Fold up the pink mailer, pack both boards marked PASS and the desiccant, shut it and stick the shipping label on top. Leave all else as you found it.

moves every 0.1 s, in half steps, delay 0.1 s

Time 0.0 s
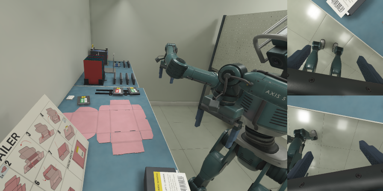C524 R550578500500600500448500585110e547539426 L570577353500600500447500585110e622536300

hold
R500494500 L500494500
R500480500e500482500 L500480500e500482500
R500464500e500464500 L500462500e500464500
R500452500e500454500 L500452500e500454500
R500452500e500454500 L500452500e500454502
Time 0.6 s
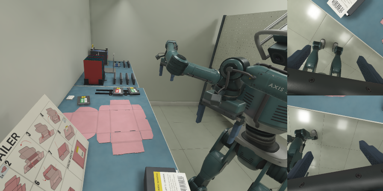C524 R550574500500600500448500585110e547535426 L570573353500600500447500585110e622532300

R500458500e500458500 L500458500e500456500
R500472500e498466500 L500472500e500466498
hold
hold
hold
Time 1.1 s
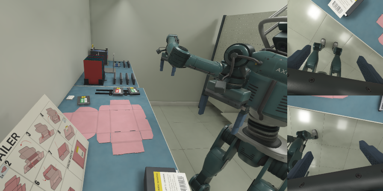C524 R550565500500600500448500585110e547525426 L570564353500600499447500585110e622522300

hold
hold
B501500498
B504497491
B511493478
B518488462
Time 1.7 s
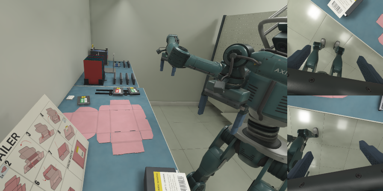C524 R551565501500600500448500586110e546526427 L569564353500600500448500585110e621523301

B524484449
L498500502 B528479438
B531477432
B533476427
B535475424
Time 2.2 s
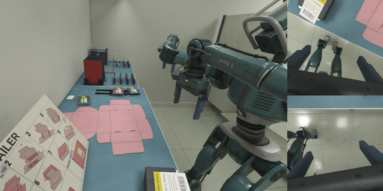C524 R556565522500600500466500594110e538526450 L546564373500600500465500594110e587523312

B534475426
B531477431
B528479437
B524483446
B519487459
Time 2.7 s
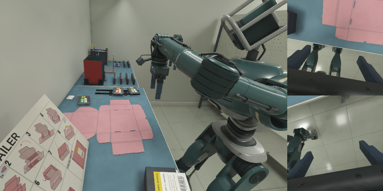C524 R570565548500600500491500600110e534526483 L521564408500600500491500600110e545523338

B513491473
B506496487
hold
hold
hold
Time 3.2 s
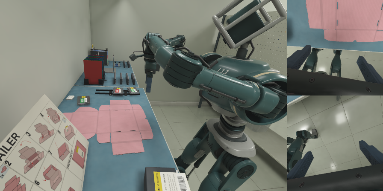C524 R576565556500600500501500600110e534526495 L515564421500600499500501600110e532523349

hold
hold
hold
hold
hold
R498500504502502500500
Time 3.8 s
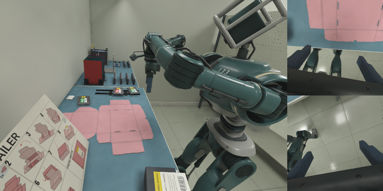C524 R576565556500600500500500600110e534526495 L515564420499600500500500600110e532523348

R495500508504504500500
R493498513508506503500e498512502
R488496519512510503500e496518500
R485496525516514506500e494522497
R479494530519518506500e494526497
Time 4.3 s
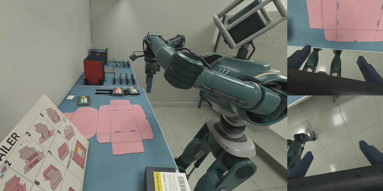C524 R575565558499600505505495600110e534528495 L515564420500600500500500600110e532523348

R474492536523520508500e494530497
R470488541527520511500e494536497
R465484545529522515500e494540497
R459480544530522517500e496542498
R451476545532522521500e496550498
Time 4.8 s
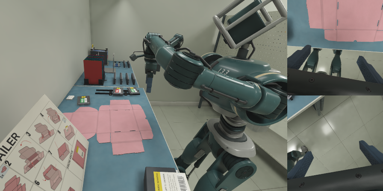C524 R568562568494596527524475594110e532536494 L515564420499600500500500600110e532523348

R443470545534520525500e498554498 Le500498500
R437466542533518529500e500556496
R428464537533514533500e504562498
R419460528530510539500e506564497
R410460517528504543500e509564495
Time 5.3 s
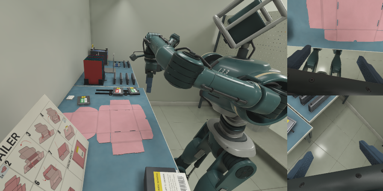C524 R552554580480580557548458577110e532551493 L515564420499600500500500600110e532522348

R399460506524500545500e513568495
R390462491517494548500e518572498
R386468474511488549500e522572496
R384476456505480549500e527572495
R380488436497474548500e531572493
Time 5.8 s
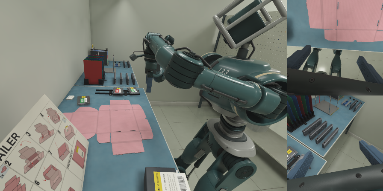C524 R528544581455556569563465569110e536569492 L515564420500600500500500600110e532522348

R382498418487470547500e535572493
R385510400478464542500e539570496
R391518385472458537500e540564498
R393520367467452529500e542556502
R387516348468446519500e537540514
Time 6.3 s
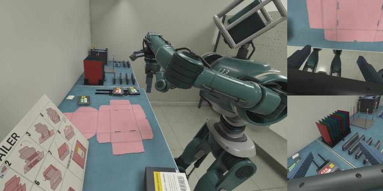C524 R494544557417534545548500588110e545588490 L515564420500600500500500600110e532523348

R382510337477440506500e523516526
R387510344488442495500e510496537
R403518362497450488500e502480540
R422534378500456482500e500476540
R437550391498462478500e498476538
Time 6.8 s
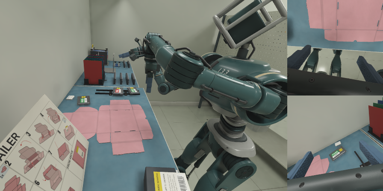C524 R467547521406535499506518598110e551591497 L515564420500600500500500600110e532522348

R451564409496470476500e500478536
R463576424497476474500e503478534
R476584441495480471500e505480533
R486586458495486471500e503480530
R493586473495490471500e503480528
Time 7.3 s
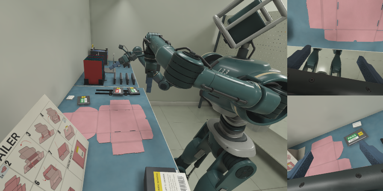C524 R452566495423556470481525595110e551586506 L515564420499600500500500600110e532522348

R497582486495494471500e503480526
R503578494495498473500e504482524
R506570501494502475500e506486521
R508564505496502479500e506490517
R509556509498504482500e505492515
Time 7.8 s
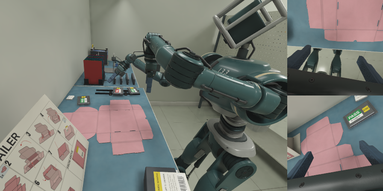C524 R451588491440572464485534593110e552581512 L515564420500600500500500600110e532522348

R509546511498504484500e505492513
R509536511497504488500e503492510
R505526509499502492500e503494506
R504518504499502494500e502496504
R502508502
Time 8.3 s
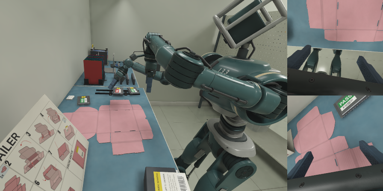C524 R453599493449578464492538592110e554579515 L515564420499600500500500600110e532522348

hold
hold
hold
hold
R494508499500500500460 L475528487518484504460
R490516497500500500460 L452558477535466510460
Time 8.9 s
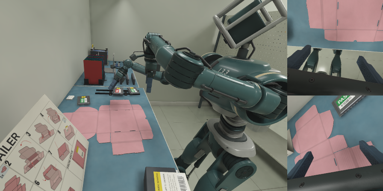C524 R454601494450579464494539592110e554579516 L515564420500600500500500600110e532522348

R486522495502500500460 L441576466543458510460
R486520495502500500460 L443574468541456512460
R488520499500500500460 L444572472539454512460
R490522499500500500460 L444570472537452510460
R490524497500500500460 L445568468535450508460
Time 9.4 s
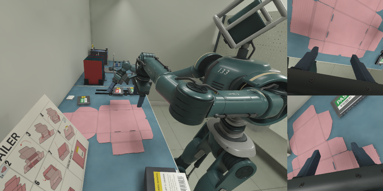C524 R451605493450579464494538592074e552579513 L503579414487595528470469590077e535539326

R492522497500500500460 L445564464535450508460
R494522497500500500460 L445560462534450505460e533550453
R496524500500500500460 L446560460534448503460e532548461
R496524500500500500467 L446560458532448501463e529548471
R496524500 L448560455528448499500
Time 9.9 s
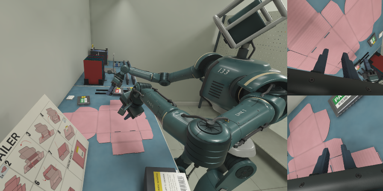C524 R449612492450579464494538592024e551580510 L486598405461579547436440549027e544554313

R498522500 L452558457526448497500
R498522500 L458562460527446495500
R498524500 L463564466525444490500
R498522500 L470560475521448488500
R498514500 L483536488515468491500
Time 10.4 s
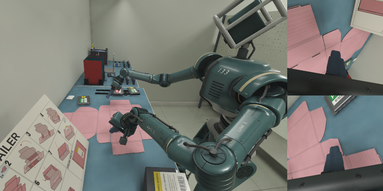C524 R448618492450579464493538592000e550582509 L474615394442570542422438497000e550568310

L494514495506488497500
hold
hold
R496530504 L498530500e511532509
R491558505 L496558498e520556516
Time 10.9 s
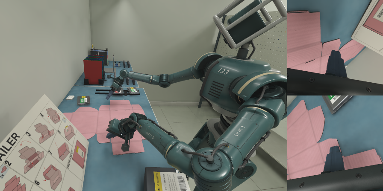C524 R448620492450579464494538592000e550582508 L472619392439570538421441482000e550573312

R494558503 L498558496e518552518
R498534502 L498534498e513530509
R502516502 L502514500
hold
hold
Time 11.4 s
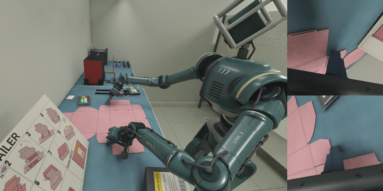C524 R446630493450578464493538592000e549583505 L471629392439569538421441482000e554582315

hold
L502508500
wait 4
R504508502 L504508500
R518508506 L516508504
R537508510500502496500 L531508507498500496500
R563508516501506490500 L547510513499504488500
R582510520502508484500 L555510516502508482500
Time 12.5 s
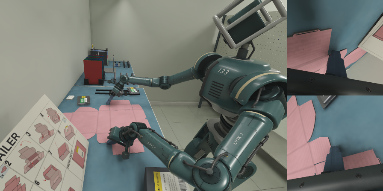C524 R449630494449578464494538592000e552586507 L473629392439569538422441482000e555583314

R591510519504508480500 L557510516502512480500
R593512519504510478500 L557512514502512480500
R595512520502510478500 L557510516502510480500
R595512520502510478500 L557510516500510480500
R595512520502508478500 L557510516500512480500
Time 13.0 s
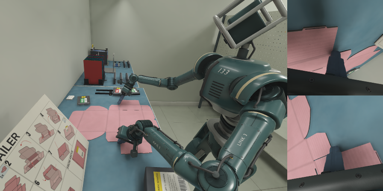C524 R470630498457585469507537593000e569590520 L486629395452576544413452488000e557582311

R593512517502508480500 L557510516502512480500
R593512517502510480500 L557510514502512480500
R595510518502510478500 L559510514500512480500
R595510520502510478500 L559510514500510480500
R587508517502508480500 L555510514500510480500
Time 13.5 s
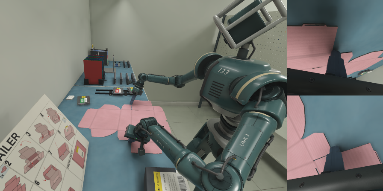C524 R493630503468591474520534592000e585588531 L499629398468581549406465496000e558581309

R559508510501504486500 L537510510
R526506505501502492500 L519508506501504492500
hold
L506508501
R504506500
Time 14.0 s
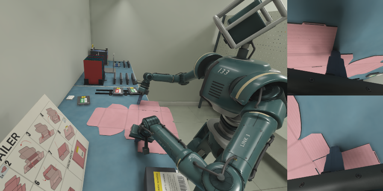C524 R505631505474593476527531591000e592584535 L506630400477583551404473500000e558581309

R500506500 L502508500 B498500500
R494506499 L496508500498500498500 B496500500
R488506499 L490508499 B493500499
R482506498 L484508498 B490500499
R476506498 L480508498 B487500499
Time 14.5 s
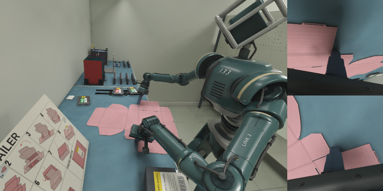C524 R505631505474593476527531591000e592585535 L506630400477583551404473500000e559581309

R474506497 L478508498 B486500499
R472506495502498498500 L476508498 B486500499
R472506495 L476508498498500498500 B486500499
R472506495 L476508498 B485500499
R474506495 L478508496 B486500499
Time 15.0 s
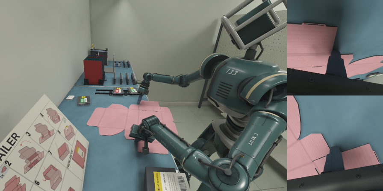C524 R505631505474594476527530591000e593587531 L506630400477583551404473500000e563581312

R478506496 L482508496 B488500499
R484508496 L486508497 B491500499
R490508497 L492508497 B494500499
R496508498498498498500 L498508498 B496500499
hold
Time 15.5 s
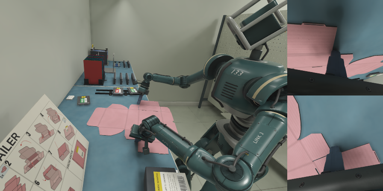C524 R505631505474594476527531591000e593588528 L506630400477583551404473500000e567580315

R504508498500500498500
hold
hold
R520462504496500502540 L509470493504500496500
R542426506489502505540 L519444488507500491500
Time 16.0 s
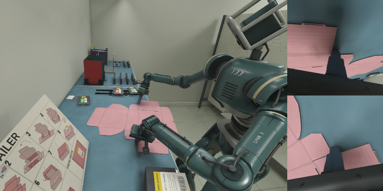C524 R505630505474593476527531591000e594588528 L506630400477583551404474500000e567580315

R560426504481506510540e573466550 L535444487509502491500
R575456497473506511538e597462552 L553472491507502491500
R577470494469506511500e607470539 L557488494507500493500
R575474491469506513500e603502510 L557492496507500493500
R573478491471506513500e601538480 L557494496507502493500
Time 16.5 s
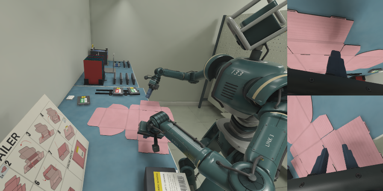C524 R522616504464583458527552581038e614580539 L518620397484581557402481499000e572577307

R579482490469506513500e606554460 L561498496507502493500
R592482485464508515500 L571500497509502491500
R603488476460510518500 L581502496509502489500
R606494464456510520500 L585502494509502489500
R599500452456510520500 L583506492509500489500
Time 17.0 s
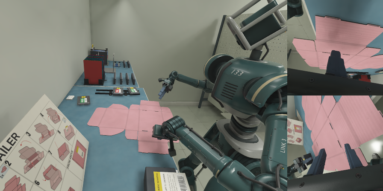C524 R543612500451563440522576561045e644593527 L534620396490578562401488499000e581577299

R589510439458508518500 L579514492511500489500
R580522428458508518500 L573528491511502489500
R569530418456508520500 L559546494509502491500
R557538417456508520500 L540558506507502491500e516514500
R543548416458508518500 L517562530e494532521
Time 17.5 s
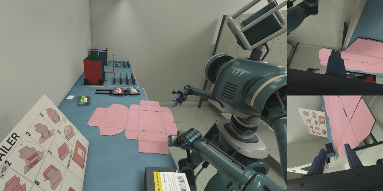C524 R567617481436522426508597521045e670600493 L555627394498572569400498500000e593577292

R522556418466508515500 L504550541502500496500e483538530
R487562426481504508500 L499526526
R457558427492500503500e466530475 L497508508500500500500
R435536423e459530486
R439516431
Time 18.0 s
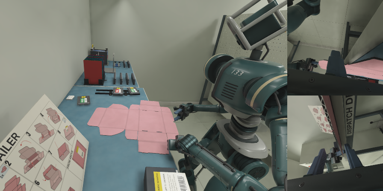C524 R566631460432499427499600500045e669605471 L556635400500571571400500500000e591583296

R464504462
R489502491
hold
hold
R500500500500500500460
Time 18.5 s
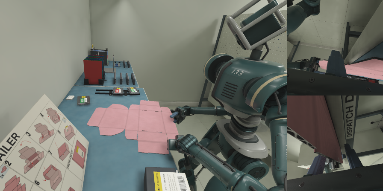C524 R559632453432500427500600500045e664608468 L556635400500571570400500500000e591583297

R502500500500500500460
R502500500500500500460
R500500500500500500467
hold
hold
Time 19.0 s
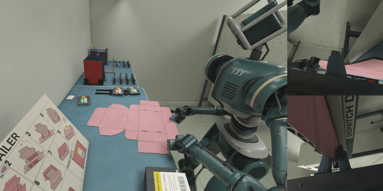C524 R559632453432500427500600500011e664608468 L556635400500571570400500500000e591583297

hold
hold
hold
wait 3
R500500502 L501496512
R502500504 L498486542
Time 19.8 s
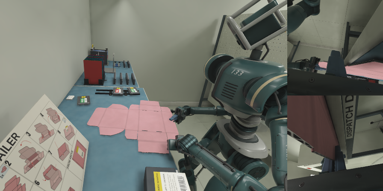C524 R559632453432500427500600500003e664608468 L556635400500571570400500500000e591583297

R501498506 L496468564502502500500
R503498508 L498438564
R504496502498500500500 L502424564502500500500
L501436572
L499462586
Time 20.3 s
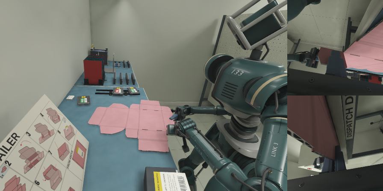C524 R559631455431500427500600500003e665608469 L555623415500571571400500500000e583586304

L499498592e452532580
R500500500 L500528584
L502544560e498542558
L503542534e520542540
L501526514e518526520
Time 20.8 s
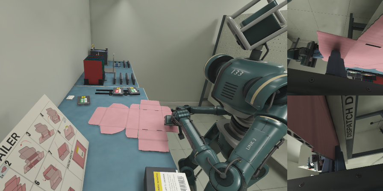C524 R559632455432500427500600500003e665608469 L555626435500571571400500500000e574595323

hold
hold
L500504500
L499492490
L498458462
L493436431
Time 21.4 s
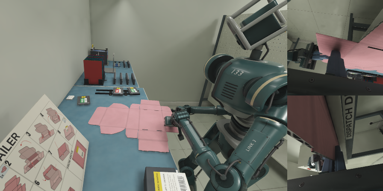C524 R560632455431501427501600501003e665608469 L556627436500571571400500500000e577598325

L485446408
L470468402
L447480408
L424486420
R500498502 L408490432
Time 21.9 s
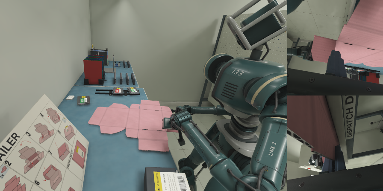C524 R559631455431500427500600500003e665608469 L547615412500570571400500500000e580587307

R500496502496500500500 L399494444
R500492502492500501500 L398498454
R500490500490500501500 L395504461
R500488500490500501500 L393512469
R500488502490500501500 L390524479e449496547
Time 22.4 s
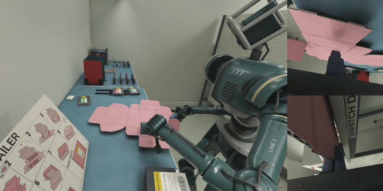C524 R560630455432497427500600496003e664608469 L523614399501570571400500501000e576582307

R500490502490500499500 L393538489
R500492502492500499500 L413550505
R500496500 L447560527
L479554548
R500504498502500500500 L497522568
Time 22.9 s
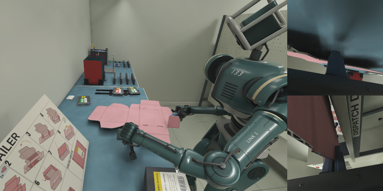C524 R559628456432492427500599489003e664608469 L498626400501570572400501501000e564583322

R500508498506500501500 L500482582
R500514498512500501500 L503452589
R500512496515498491500 L505452595
R499498494511494471500 L506484603
R496486496505494450500 L500518599e481498570
